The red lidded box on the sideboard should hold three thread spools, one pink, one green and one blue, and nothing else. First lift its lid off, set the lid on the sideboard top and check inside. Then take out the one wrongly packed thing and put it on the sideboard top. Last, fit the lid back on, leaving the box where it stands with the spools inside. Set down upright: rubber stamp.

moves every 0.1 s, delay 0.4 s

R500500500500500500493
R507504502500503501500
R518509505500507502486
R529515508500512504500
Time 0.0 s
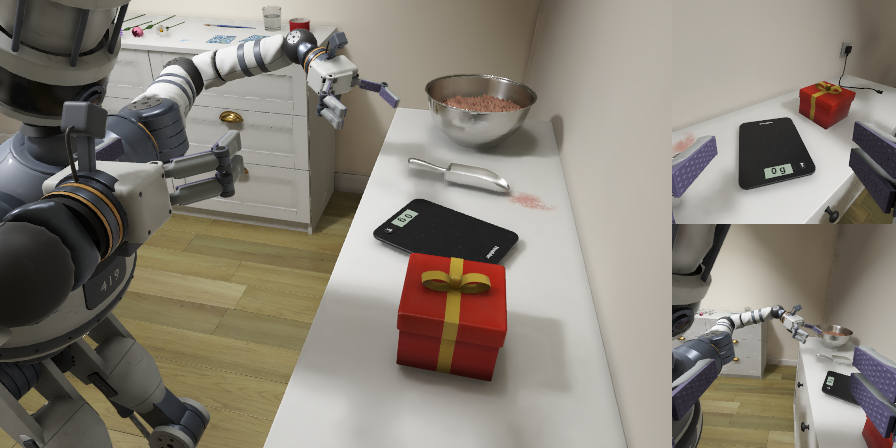C535 R456562370520507598598495480120e391579277 L512594475559529424421498438120e414597526

R537518510500516505485
R541520510500518506500
R541521510500518507493
R539521509499519507500
R537520509498519507493
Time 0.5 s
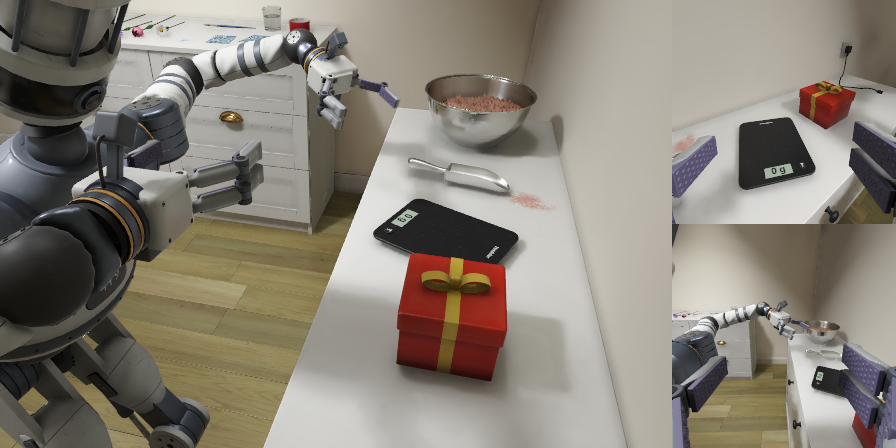C535 R466567373533508594594499467099e394577278 L512594475559529425421498438120e414597526

R536518508497519507500
R535518506496519507494
R533518505495519508500
R532516505495519508493
R531515504495518508500e518462540
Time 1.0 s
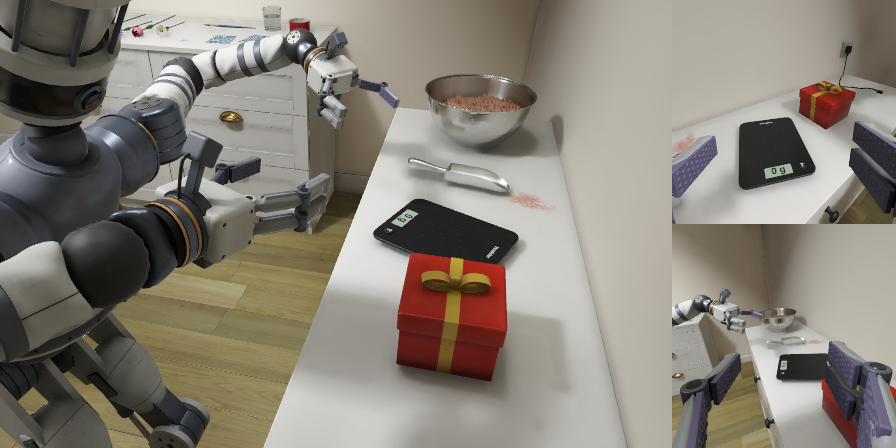C535 R487578378561516578578510438081e403565284 L512594475559529425421498438120e414597526

R530515503494518508494e520473536
R529515503494518509500e522479536
R528515504494518509493e522481539
R528515504494518508500e522483541
R527515504494518508493e521486543
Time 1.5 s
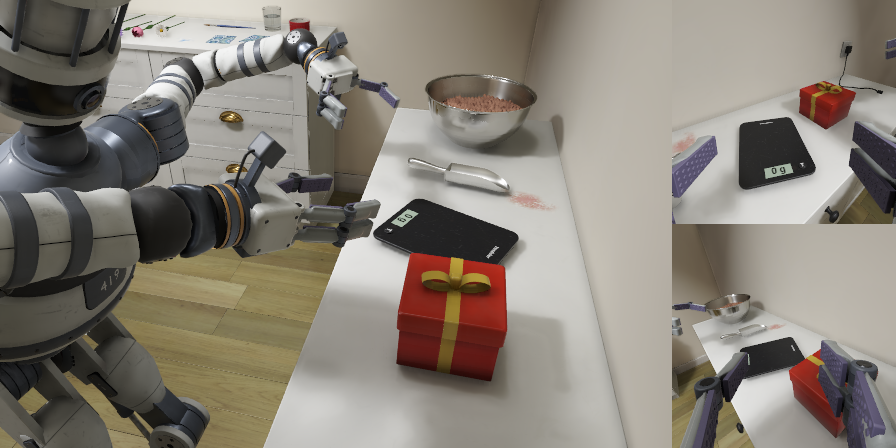C535 R501586380576530558557513419064e412546301 L512594475559529425421498438120e414597526

R526514504494518508500e520489544
R525515504494517508500e520492546
R525514504494517508500e520497545
R525514504495518508500e523504541
R523514504495517507500e525512533
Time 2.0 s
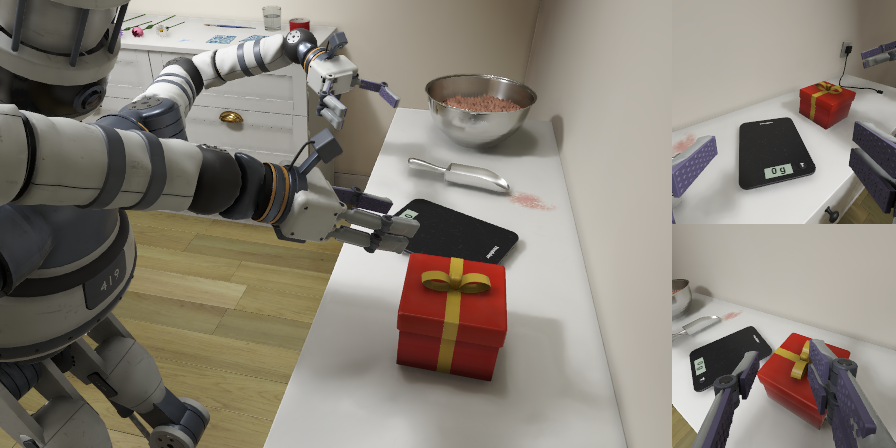C535 R515593382584546530528510405050e423539321 L512594475559529425422498438120e414597526

R521511504496515506500e525516525
R517510503496512505500e522517520
R514509503497510504500e518516517
R509506502498507503500e512511512
Re506505506
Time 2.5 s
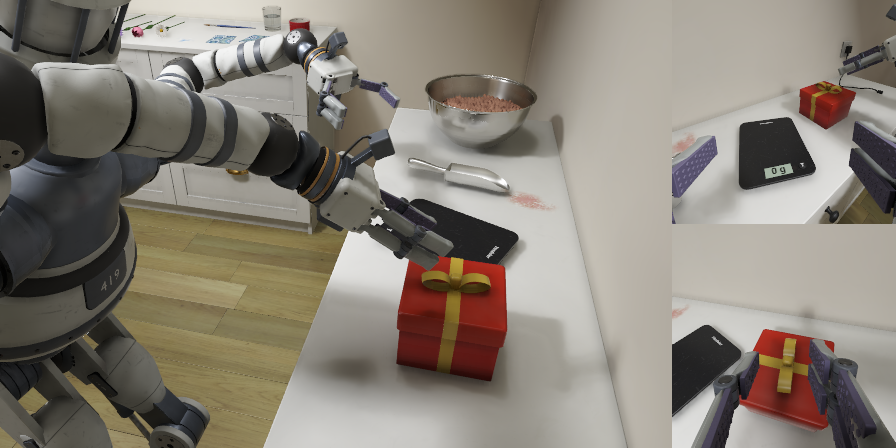C535 R527600383581558501499503400050e435541339 L512594475559529425422498438120e414597526

hold
hold
hold
R506509499e507509497
R511517498e514517495
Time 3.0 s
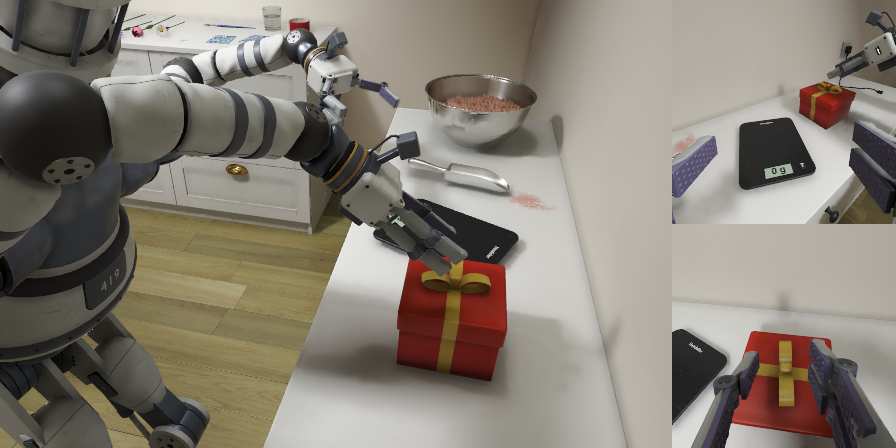C535 R531602384578562491489500401050e440546344 L512594475559529424421498438120e414597526

R513521497e515519496
R511517498500500499500
R507516499
R505513499
R503508499
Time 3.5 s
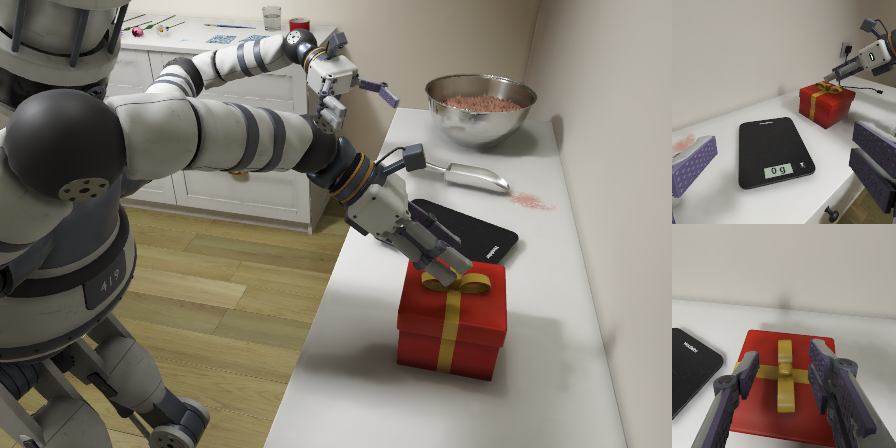C535 R534607384578562491489500401050e444551343 L512594475559529424421498438120e414597526

hold
hold
R500500500500500500462
R500500500
hold
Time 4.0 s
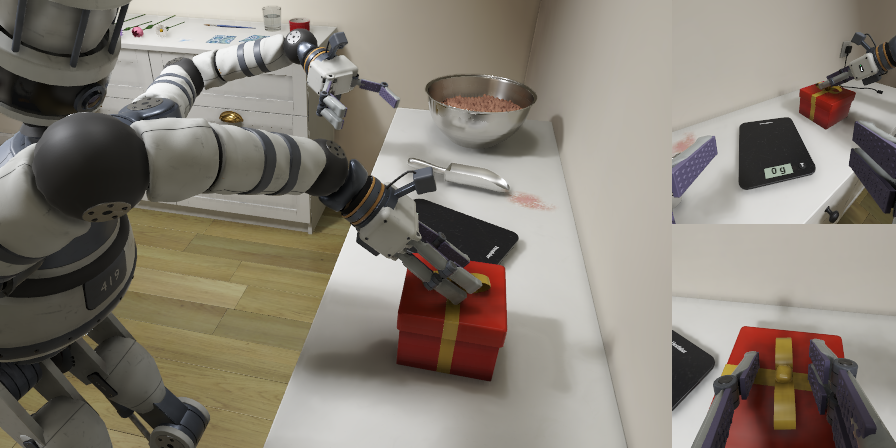C535 R537613383578561491489500401050e446554344 L512594475559529424421498438120e414597526

hold
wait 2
R500498500
R500490500
R500481500500500500494
R500474500
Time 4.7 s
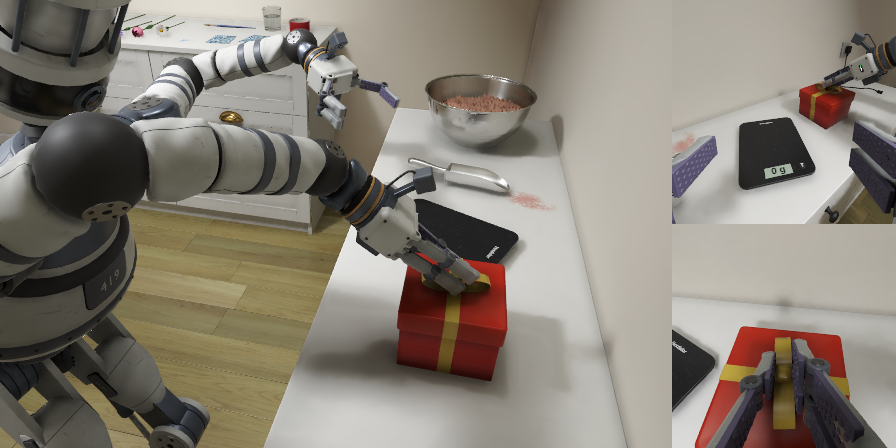C535 R537613383578561491489500401016e446554344 L512594475559529424421498438120e414597526

R499472497
R497475484
R494480469
R491489456
R489496450e484496457
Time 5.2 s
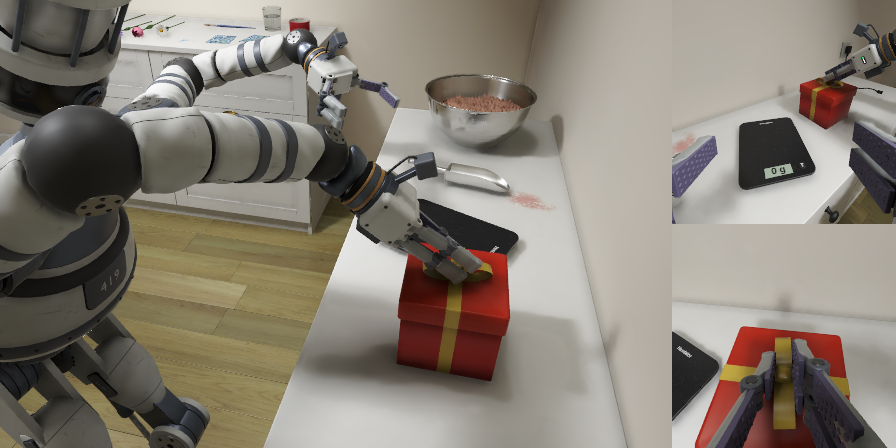C535 R536605383578561491489500401016e444551343 L512594475559529424421498438120e414597526

R488500447e484503452
R488503447e483506455
R490512452
R491522459
R494536472
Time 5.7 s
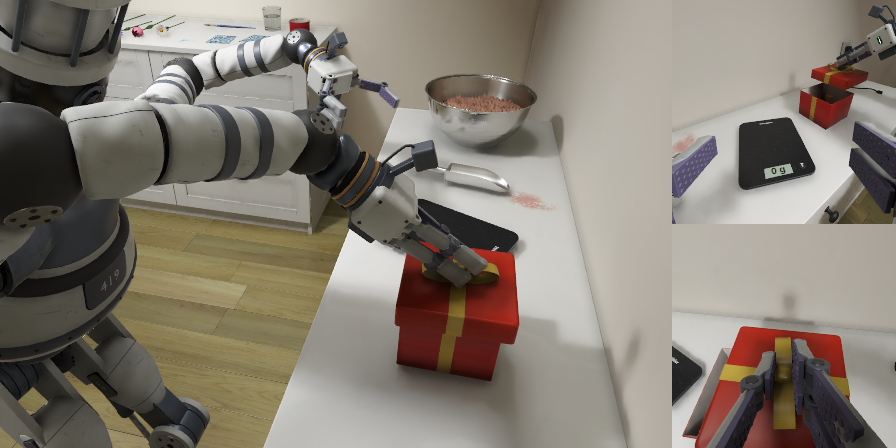C535 R532598362579561492489500401016e436548324 L512594475559529424421498438120e414597526

R497546484
R498547492
R498542494
R498535496
R500528499
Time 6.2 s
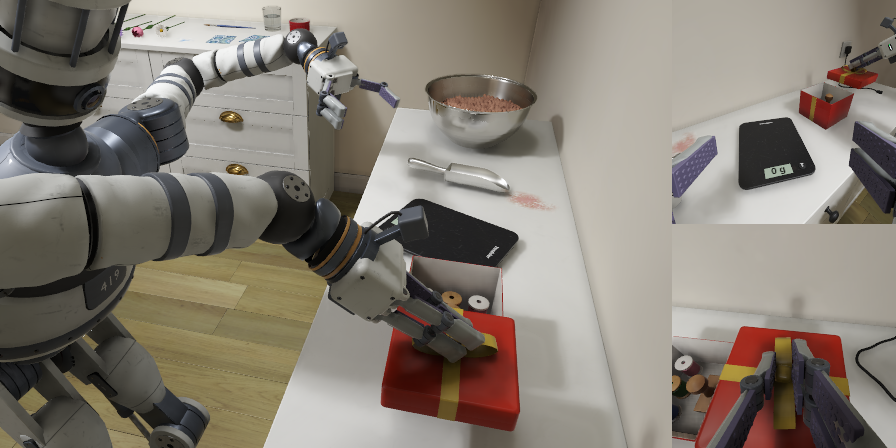C535 R528609345579561492489500401016e433554310 L512594475559529424421498438120e414597526

R500521500
R500516500
R499509500
hold
hold
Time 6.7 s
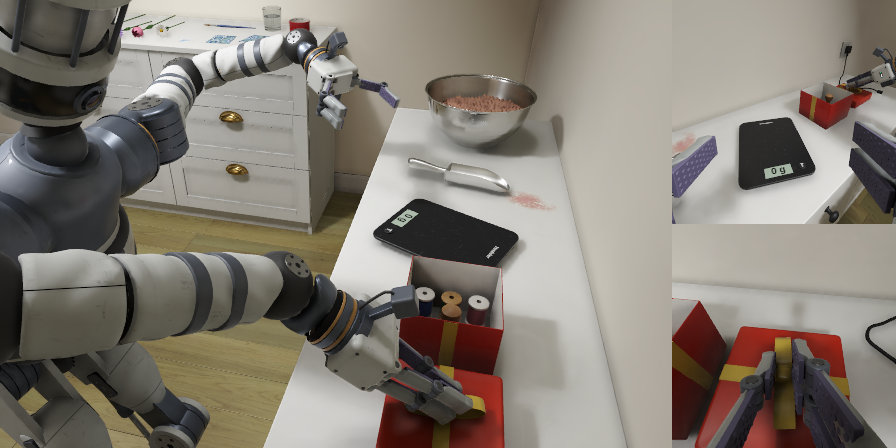C535 R528628343578561491489500401016e437563307 L512594475559529424421498438120e414597526

hold
R500501500500500500524
hold
hold
hold
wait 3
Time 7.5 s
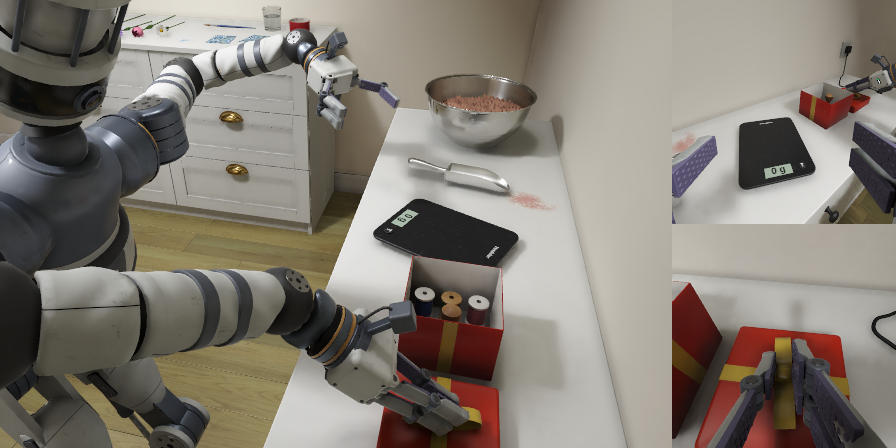C535 R527630343578561491489500401016e438564307 L512594475559529424421498438120e414597526

hold
R501498500
R501488501
R501475504501501501500
R500467515501503502500
R500463526501505503500
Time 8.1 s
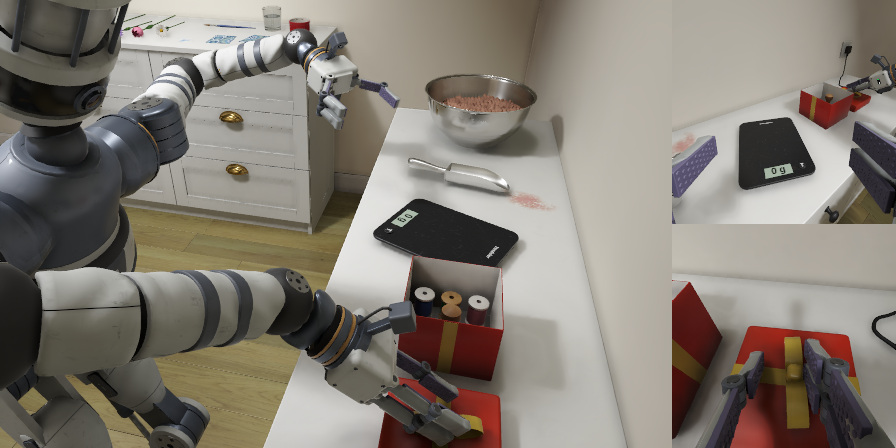C535 R527630343578561491489500401040e438564307 L512594475559529424421498438120e414597526

R500463535501507504500
R500465539501508505500
R500475545501508506500
R500485548501509506500
R500494547501509506500
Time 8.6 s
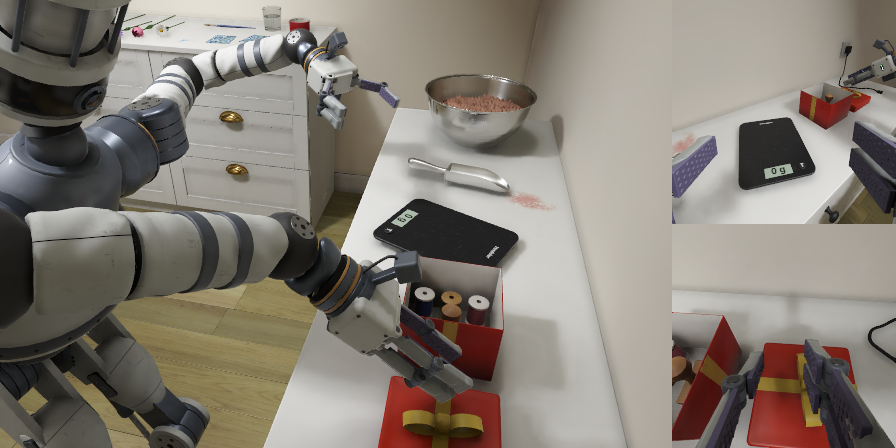C535 R528615352575564487483501401040e437554316 L512594475559529424421498438120e414597526

R500498543501508505500
R500501535501506504500
R500500527501505503500
R500500515
hold
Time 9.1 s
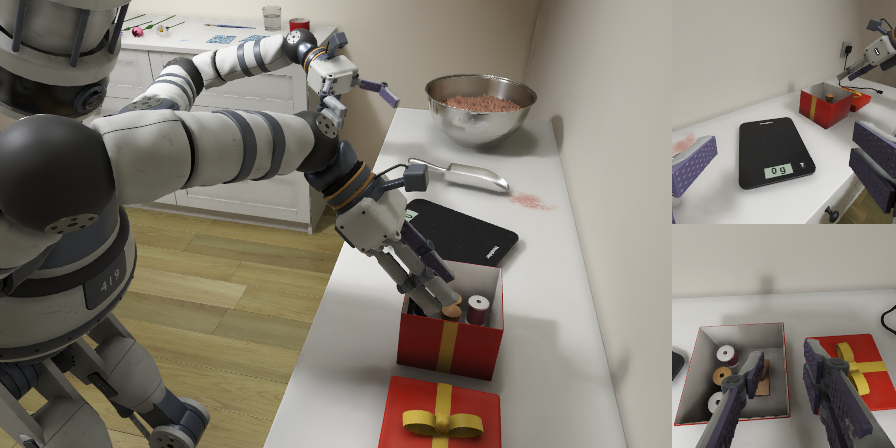C535 R527607374565572478468500405040e444552339 L512594475559529425421498438120e414597526

hold
hold
hold
R506509498
R512519495
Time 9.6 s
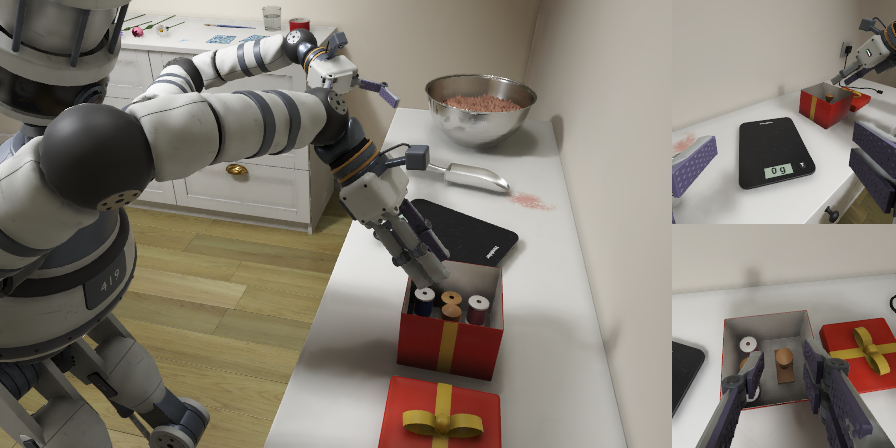C535 R527607382562574476464500407040e446554347 L512594475559529424421498438120e414597526

R517528494
R517529494
R512527495
R508524496
R504520498
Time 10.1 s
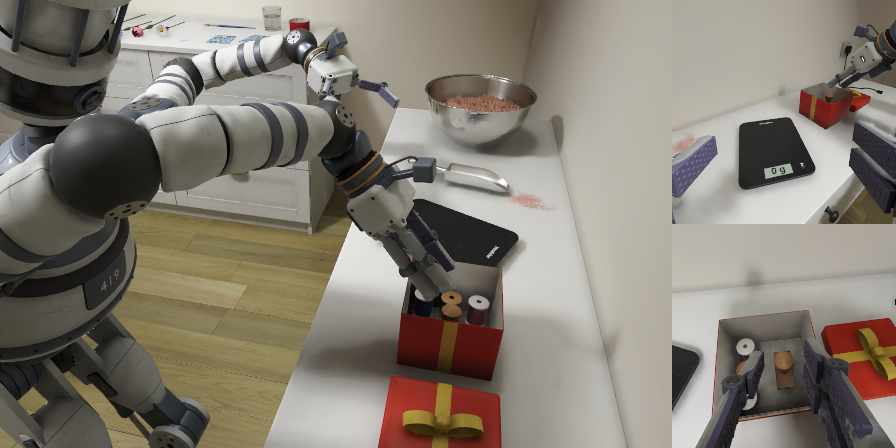C535 R531614380562574476464500407040e449558347 L512594475559529424421498438120e414597526

R502516500
hold
R500503501
R500500500
hold
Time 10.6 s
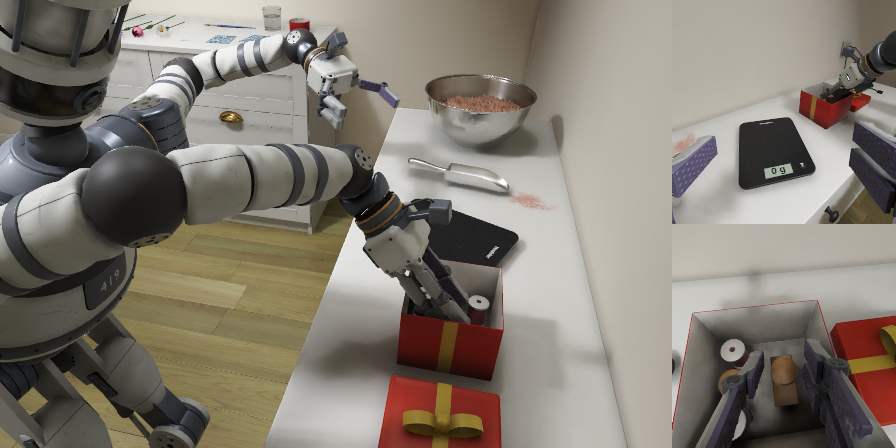C535 R535626379562574476464500407040e452565348 L512594475559529424421498438120e414597526

hold
R500500500500500500478
hold
hold
hold
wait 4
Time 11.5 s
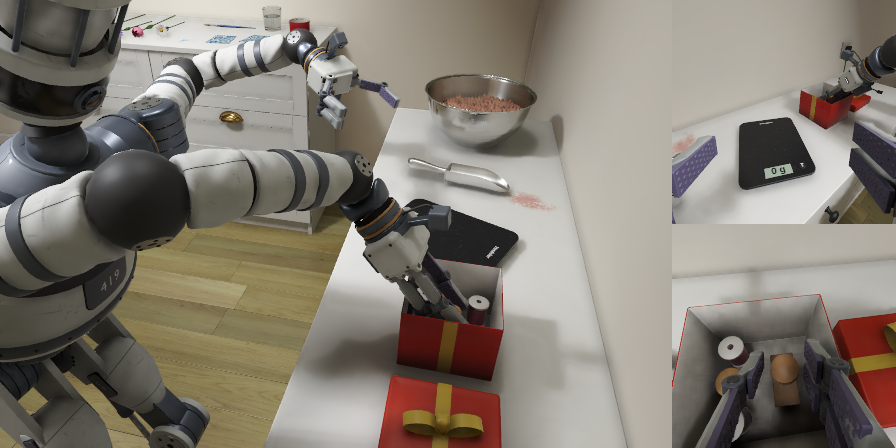C535 R535626379562574476464500407035e452565348 L512594475559529424421498438120e414597526

R500493500
R500480500500500500490
R500466500
R500458500
R500452499
R500449499
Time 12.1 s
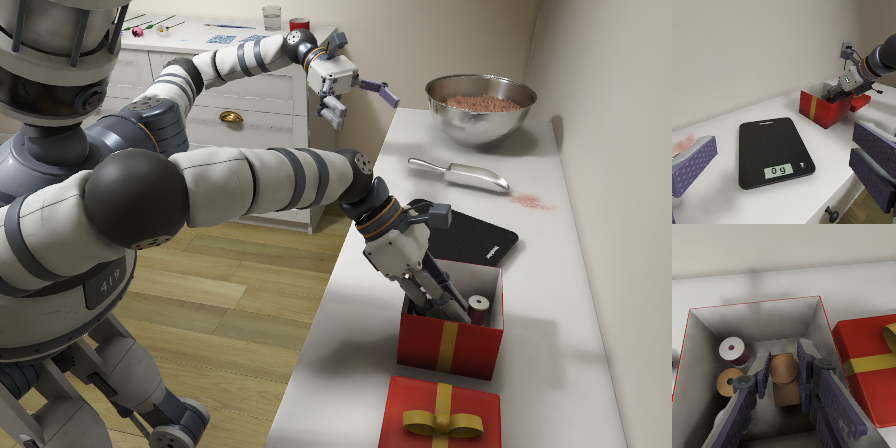C535 R535623379563574476464500407026e452564348 L512594475559529424421498438120e414597526

R491455498500496500500
R477470497500490500500
R465485495500484500500
R458495494500481501500
R456500495500481501500e477491448
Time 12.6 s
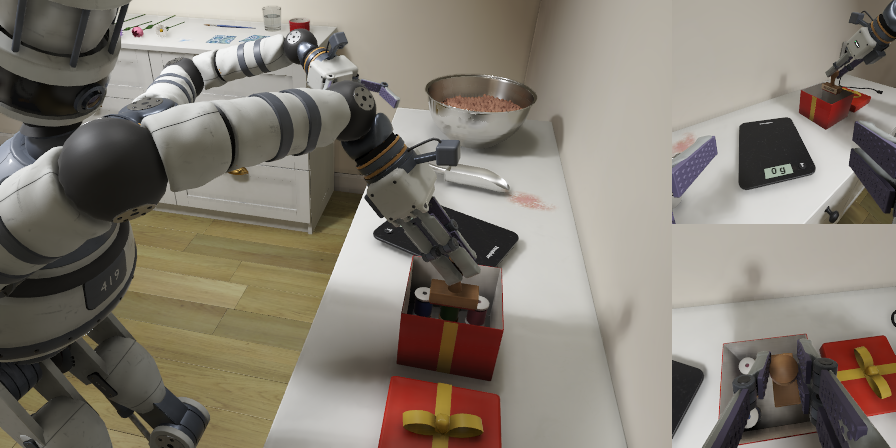C535 R534600378563574477466500406025e447555347 L512594475559529424421498438120e414597526

R456501495500481501500e480501448
R457505494500481502500e484511450
R459512494500481502500e485515455
R469525496500486501500e490516466
R483540498500492501500
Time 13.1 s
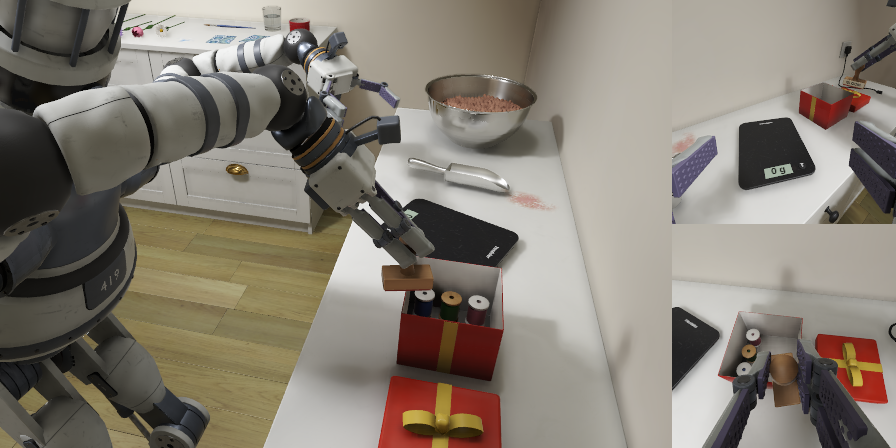C535 R514595376568573497495500400025e436548323 L512594475559529424421498438120e414597526

R494551500
R499549501
R499541501
R499532500
R499526500
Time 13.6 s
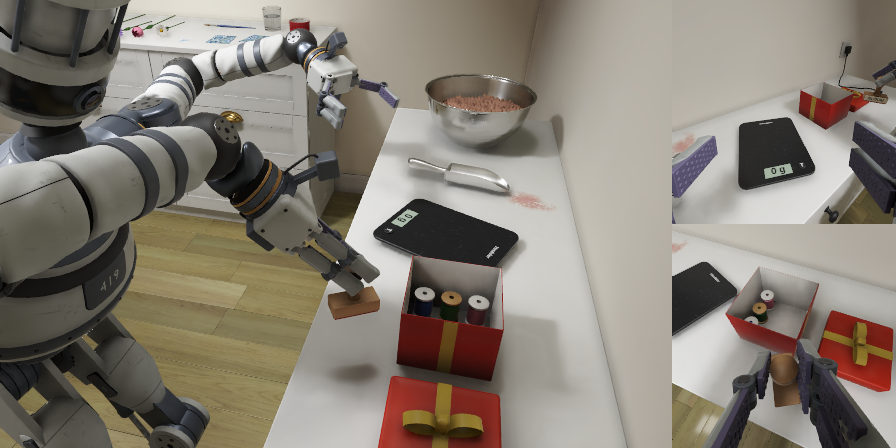C535 R502610374566574510515500401025e433556309 L512594475559529424421498438120e414597526

R500520500
R499513500
hold
hold
R500500500
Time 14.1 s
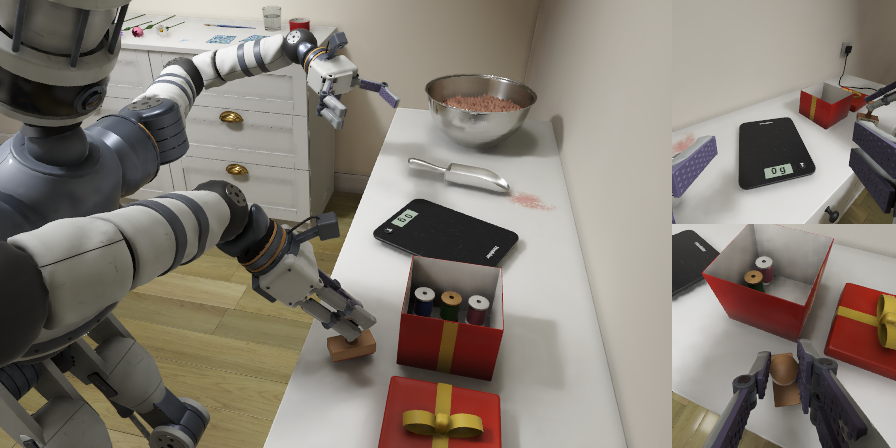C535 R502626374566574510515500401025e438562309 L512594475559529424421498438120e414597526

hold
R500500500500500500524
hold
hold
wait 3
R500498500
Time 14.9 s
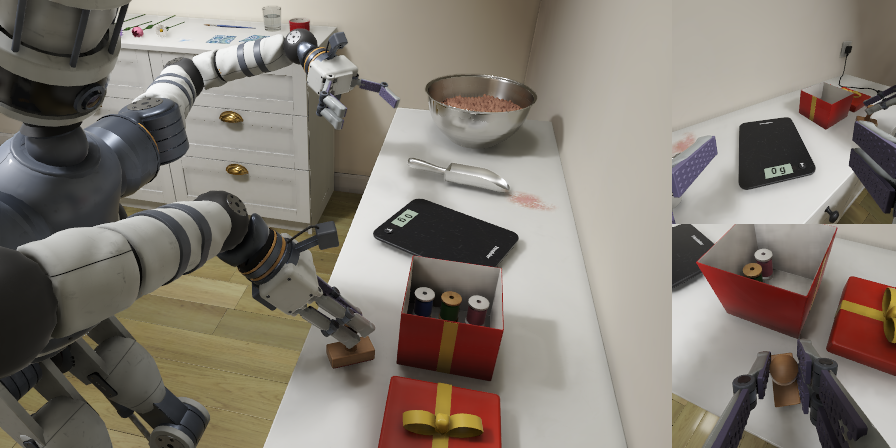C535 R502627374566574510515500401028e439563309 L512594475559529424421498438120e414597526

R501488500
R502476499
R505467492500502499500
R510467484500504498500
R518480471500507495500
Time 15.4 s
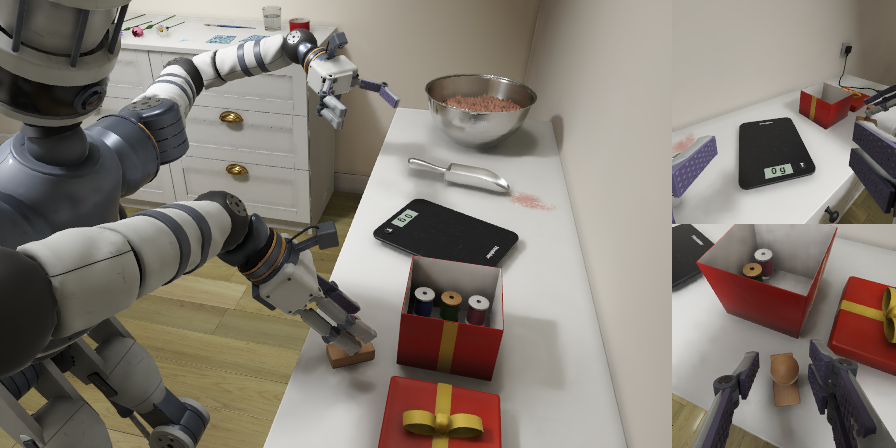C535 R502626374566574510515500401050e438562309 L512594475559529424421498438120e414597526

R524495461500509494500
R527507455500509493500
R527511455500509493500
R524512459500509493500
R521511464500508494500
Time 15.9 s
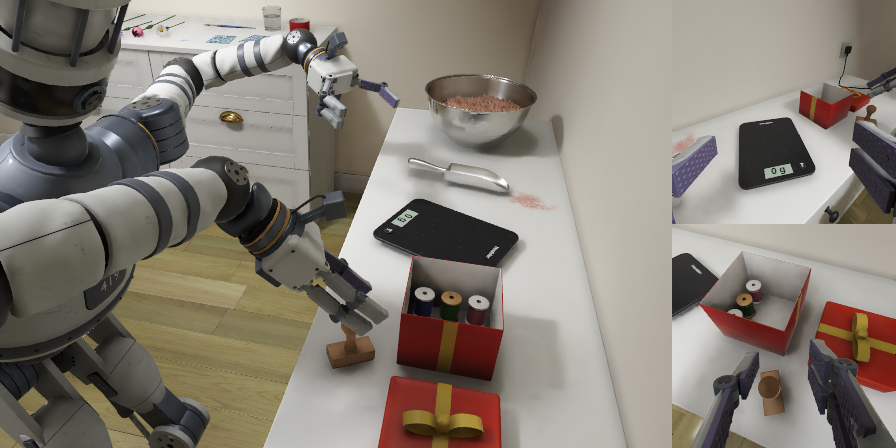C535 R507614366570571506509499400050e432559305 L512594475559529424421498438120e414597526

R518509471500507495500
R514508477500506496500
R508504487
hold
R500500500
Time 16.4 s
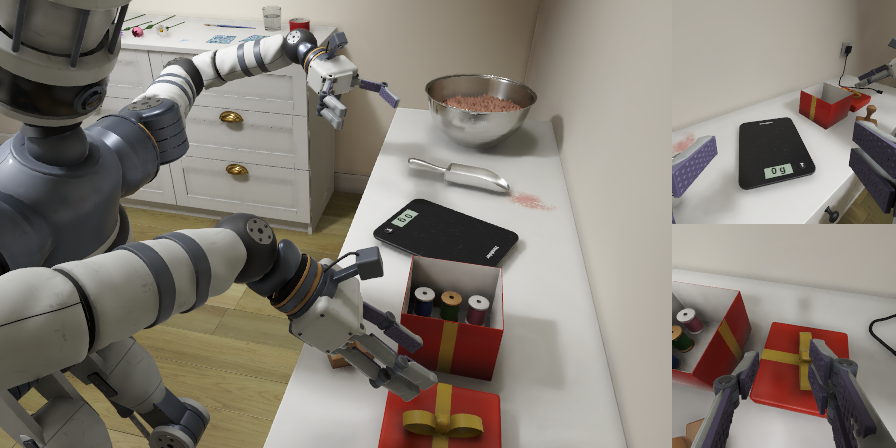C535 R519619346577564496494500400050e431566299 L512594475559529424421498438120e414597526

hold
hold
hold
R505508500
R511516499
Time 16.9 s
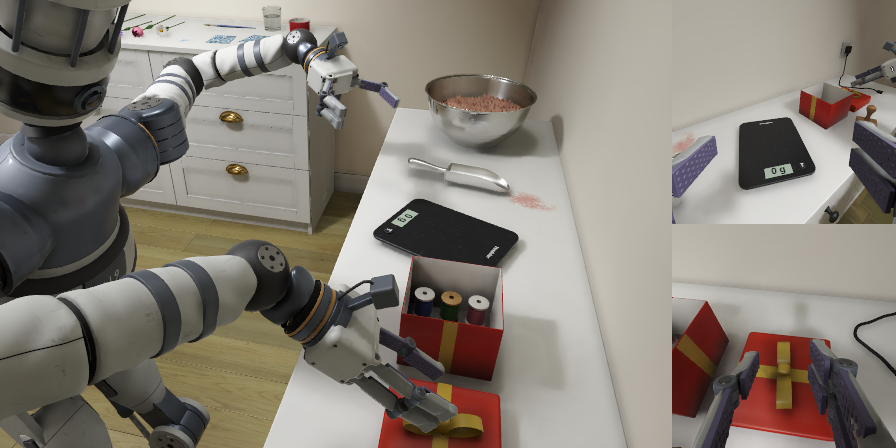C535 R522620341578562492490500400050e431568298 L512594475559529424421498438120e414597526

R512520499
R510517498
R506515499
R505512500
R502507500
R501503500
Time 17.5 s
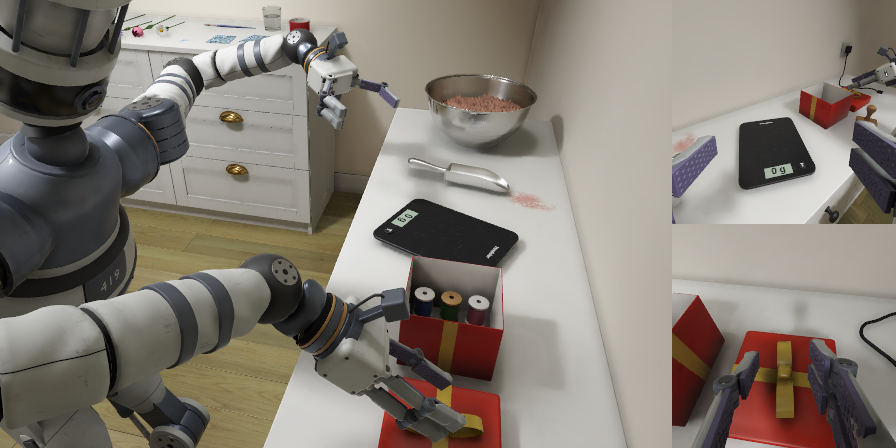C535 R526626341578562492490500400050e435572300 L512594475559529424421498438120e414597526

hold
hold
hold
R500500500500501500462
hold
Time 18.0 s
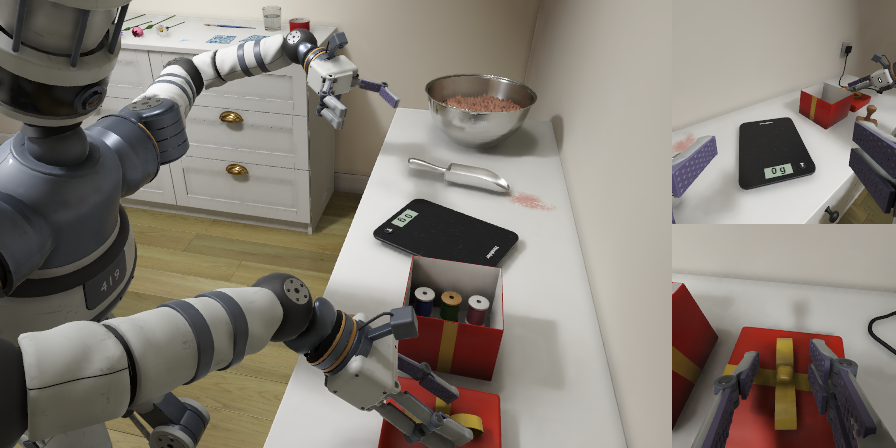C535 R527630341578562492490500400050e436574300 L512594475559529424421498438120e414597526

R500500500500500500500
hold
hold
hold
hold
hold
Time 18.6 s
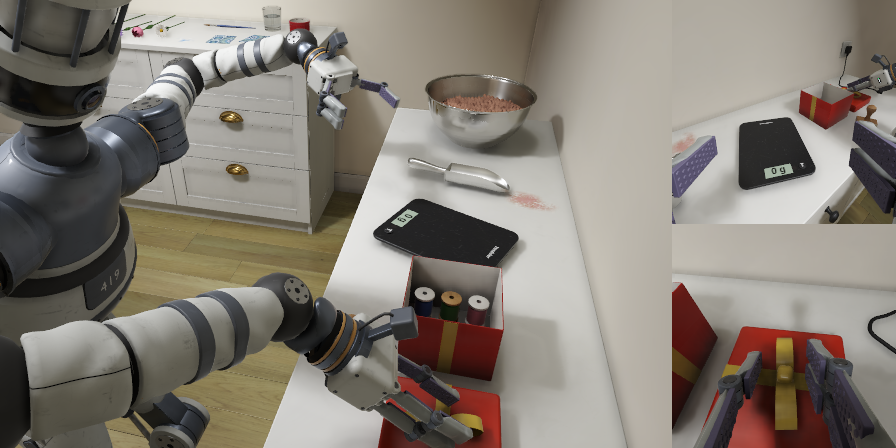C535 R527630341578562492490500400023e436574300 L512594475559529424421498438120e414597526

R500492500500500500494
R500478501
R501462503
R502450506
R503446512501500500500
R505448519501500501500
R508461531502500501500
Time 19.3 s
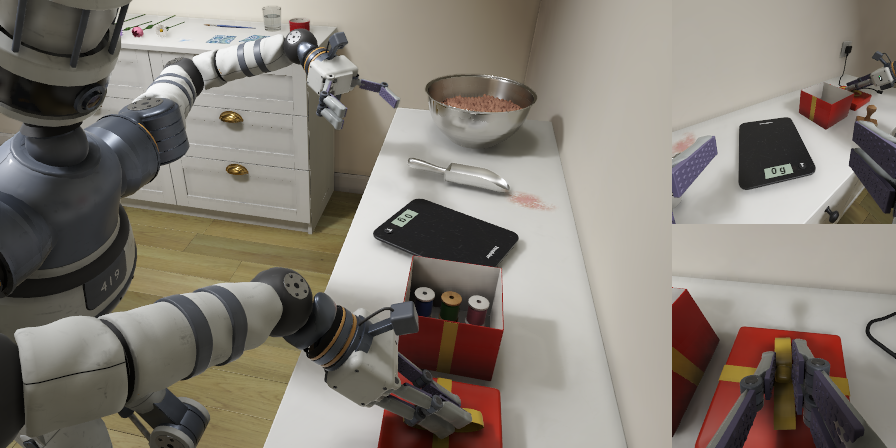C535 R527625341578562492490500400016e435570301 L512594475559529424421498438120e414597526

R512478545503500501500
R515494553503501501500
R515500555503501501500
R513501551503500501500
R511501545503500501500
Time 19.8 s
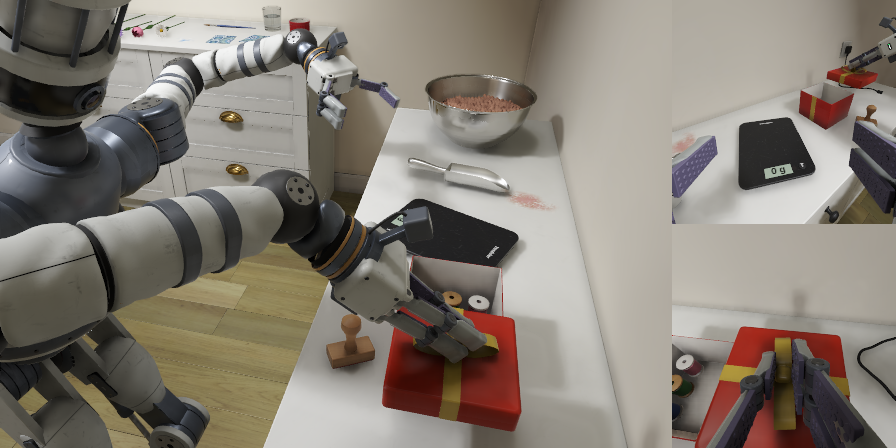C535 R530602351577563494490502401016e437559311 L512594475559529425421498438120e414597526

R509502535
R507505524502500500500
R504505514
R502503505
hold
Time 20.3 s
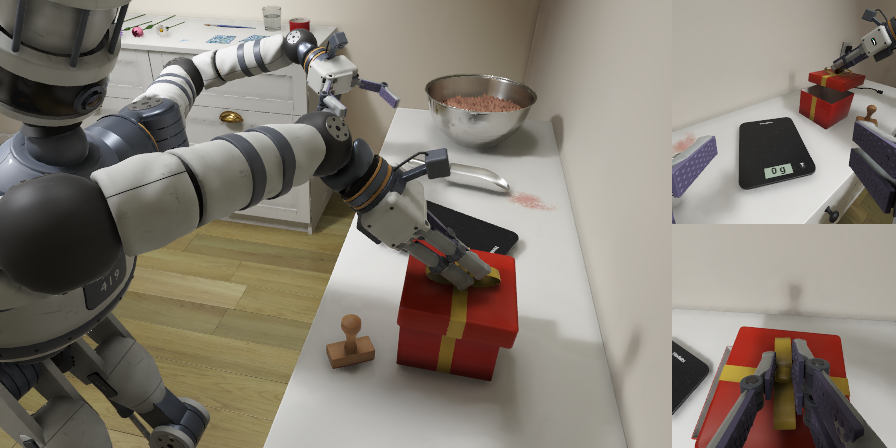C535 R536601376575566495488506401016e447560331 L512594475559529425422498438120e414597526

hold
R500500500
hold
R500502500
R500505499500501501500
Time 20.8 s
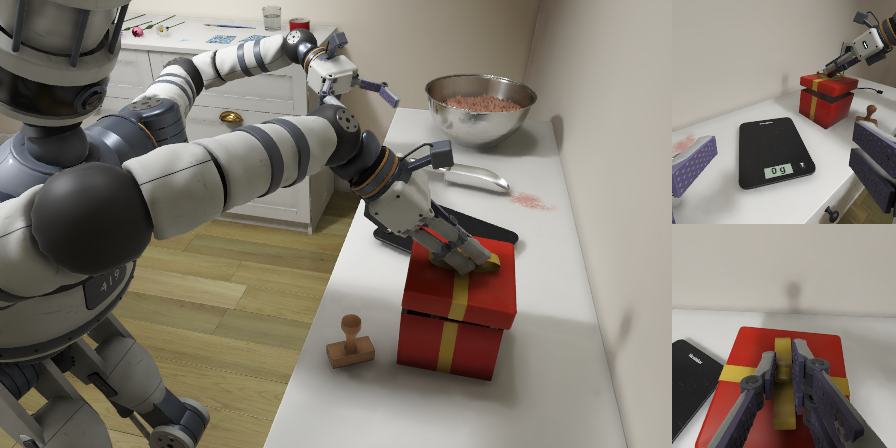C535 R538603381575566497489508401016e449561334 L512594475559529424421498438120e414597526

R500506499
R499506500
R498505502
R498504503
R498503504
R498503503
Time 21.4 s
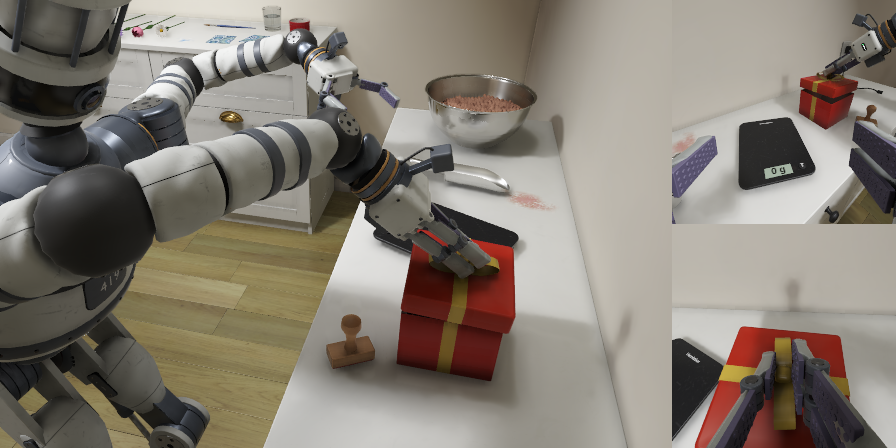C535 R538604381575566496488508401016e449561334 L512594475559529424421498438120e414597526

R499504502
R499505501499500499500
R499505501498500499500
R499505501497500498500
R500506501497500498500
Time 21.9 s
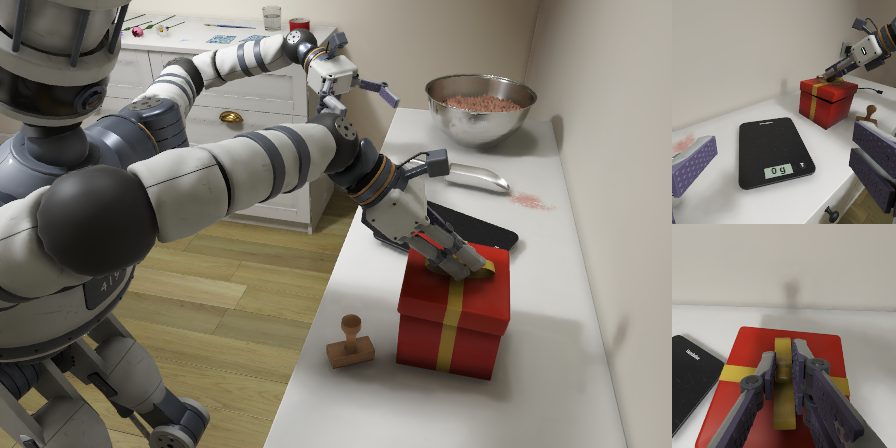C535 R537606382575566496488508401016e449562334 L512594475559529424421498438120e414597526

R500506501497500498500
R500506500497500498500
R499506500497500498500
R500506500497500499500
R500506500
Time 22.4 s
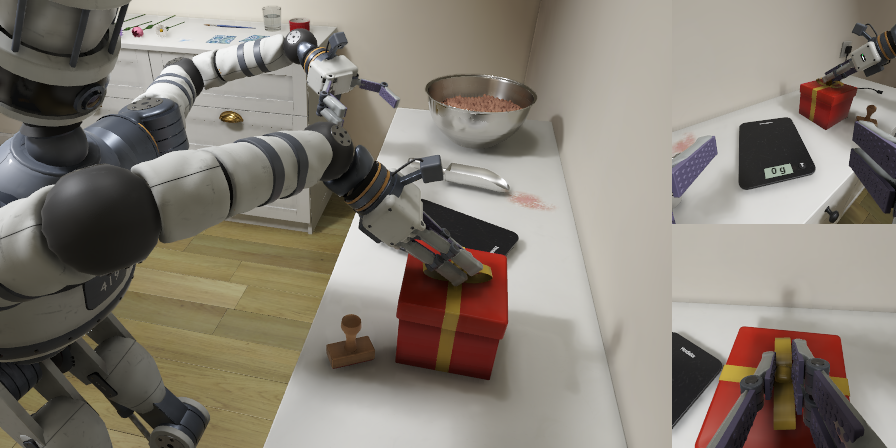C535 R537609383577564493488504401016e450562336 L512594475559529424421498438120e414597526

R500505500
R500505500
R500504500
hold
hold
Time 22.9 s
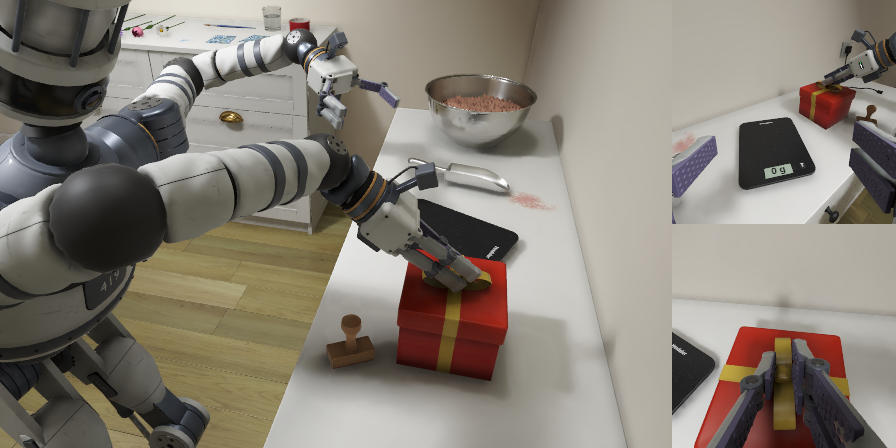C535 R537612383578562490488500401016e450563337 L512594475559529424421498438120e414597526

R500502500501500500500
hold
R500500500500500500500
hold
hold
hold
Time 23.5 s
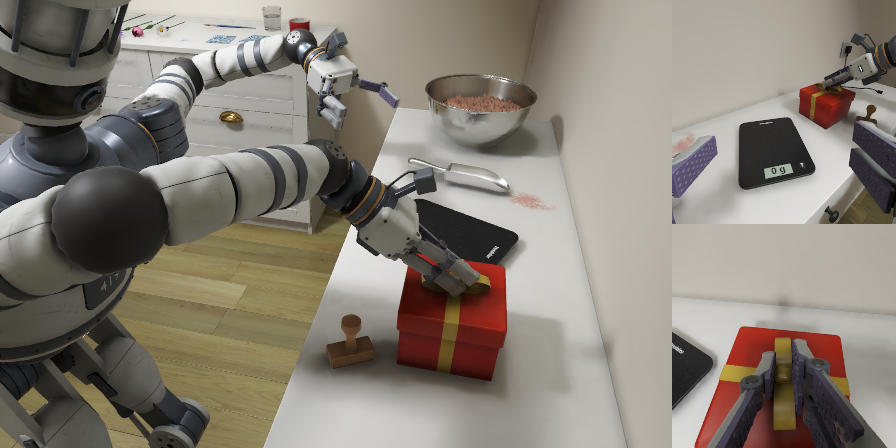C535 R537613383578562490488500401016e450563337 L512594475559529424421498438120e414597526

hold
hold
R500500500501500500534
hold
hold
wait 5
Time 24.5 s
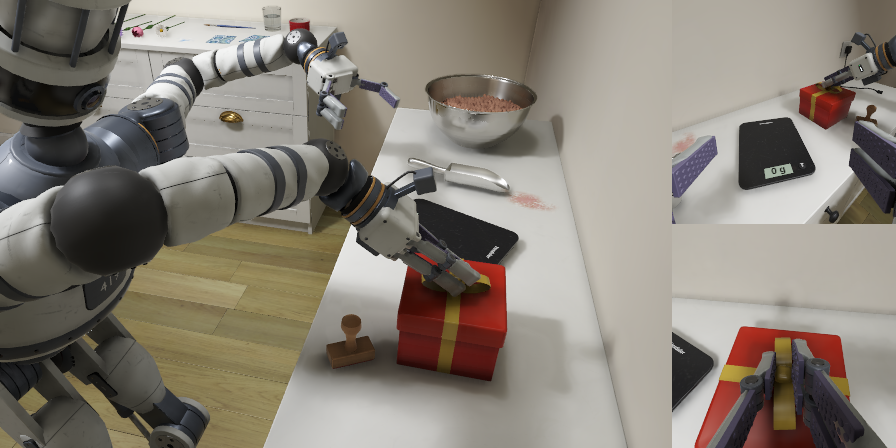C535 R537613383578562491488500401023e450563337 L512594475559529424421498438120e414597526

R500498500500500500519
R498488501
R494476501500500500532
R488465502
R483460501500500500530
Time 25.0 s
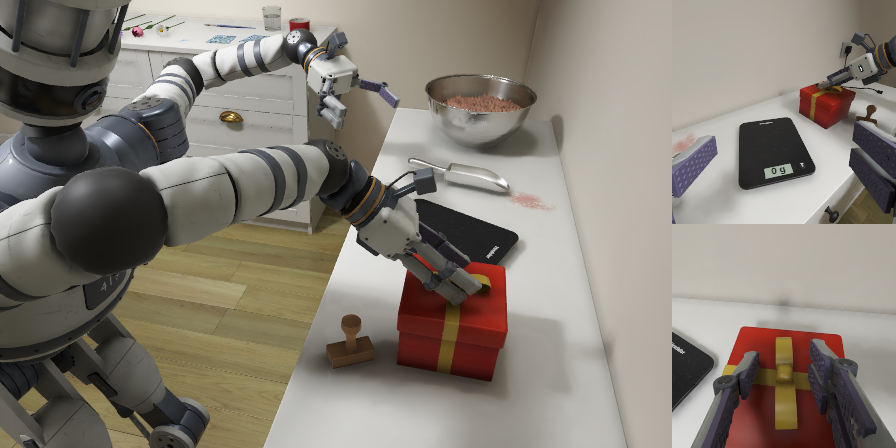C535 R537613383578562491488500401061e450563336 L512594475559529424421498438120e414597526

R481461502
R481465502500500500517
R484472503
R487479502
R493488501
